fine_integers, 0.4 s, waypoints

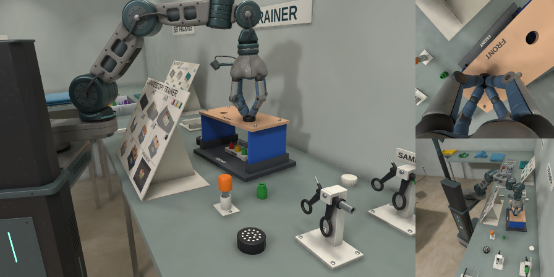R -5 -623 183, 0 -1 -100, 44 -90 1, 14, tips 0 -17 157, 15 0 156, 0 16 157, -16 0 157. Base. Camera -896 -432 390, 95 -7 -30, -9 -100 -5
-472,-62305,18306,30514,7115,-46,1376,0,-1689,15670,1530,0,15633,0,1587,15688,-1553,0,15657,0,0,0

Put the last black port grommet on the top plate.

15369,-62345,19984,29148,10829,-41,5212,0,-3589,15770,3567,0,15736,0,3517,15783,-3551,0,15761,7,0,2
